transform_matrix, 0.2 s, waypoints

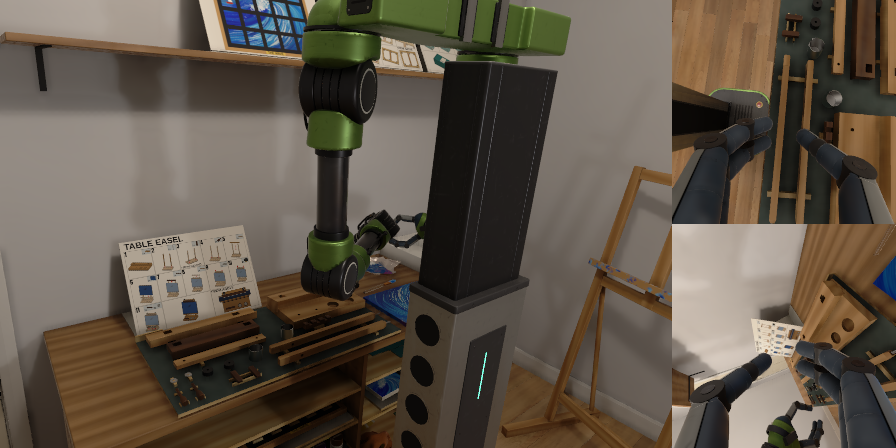R 419 -307 294, 70 60 -39, -34 -20 -92, 26, tips 0 -22 145, 12 21 146, -12 21 146. L 318 1 199, 0 41 -91, 100 0 0, 26, tips 0 22 146, 12 -21 147, -12 -21 147. Base. Camera -619 762 773, 75 -59 -29, -61 -79 6
right matrix: 0.626 -0.345 0.700 0.419 -0.777 -0.198 0.597 -0.307 -0.067 -0.918 -0.392 0.294; gripper: 0.026; thumb: 0.000 -0.022 0.145; index: 0.012 0.021 0.146; middle: -0.012 0.021 0.146
left matrix: -0.002 1.000 -0.003 0.318 0.912 0.003 0.410 0.001 0.410 -0.002 -0.912 0.199; gripper: 0.026; thumb: 0.000 0.022 0.146; index: 0.012 -0.021 0.147; middle: -0.012 -0.021 0.147
base: 0.000 0.000 0.000

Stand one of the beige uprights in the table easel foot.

right matrix: 0.626 -0.345 0.699 0.419 -0.777 -0.199 0.597 -0.307 -0.067 -0.917 -0.392 0.268
left matrix: -0.002 1.000 -0.002 0.318 0.912 0.002 0.409 0.001 0.409 -0.001 -0.912 0.172
